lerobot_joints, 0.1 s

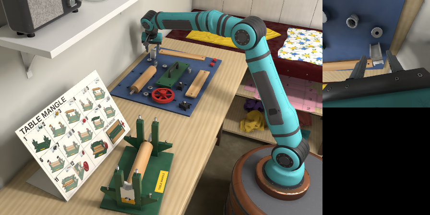R joints 20 27 77 -18 66 64, 885 -363 64, 8 -33 -94, 98 22 0, 52. Base. Camera 299 1205 934, 25 -75 -61, -94 -33 1
{"j1.pos": 19.7, "j2.pos": 27.0, "j3.pos": 77.0, "j4.pos": -18.4, "j5.pos": 65.8, "j6.pos": 63.9, "grip.pos": 47, "forward.pos": 0.0, "left.pos": 0.0, "turn_left.pos": 0.0}

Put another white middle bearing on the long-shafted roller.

{"j1.pos": 19.7, "j2.pos": 27.0, "j3.pos": 77.4, "j4.pos": -18.4, "j5.pos": 65.4, "j6.pos": 64.0, "grip.pos": 47, "forward.pos": -0.1, "left.pos": -0.1, "turn_left.pos": 0.0}
